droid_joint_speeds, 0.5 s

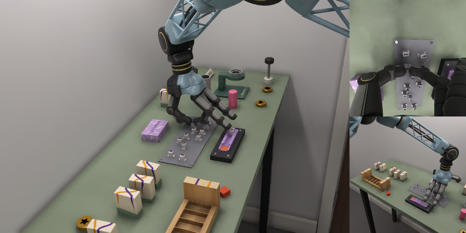R joints 4 61 -45 84 41 62 137, 681 -394 21, -14 4 -99, -95 27 14, 5, tips 0 -16 158, 30 123 158, 0 12 160, -30 123 158. Torso joints 520. Camera 563 624 606, 15 -87 -48, -99 -13 -7

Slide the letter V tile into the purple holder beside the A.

[-0.21, -0.24, -0.04, 0.39, 0.00, -0.16, -0.04, 1.00, 0.000, 0.000, 0.000, 0.000, 0.000, 0.000, 0.000, 0.000, 0.000, 0.000, 0.000, 0.000, 0.000]
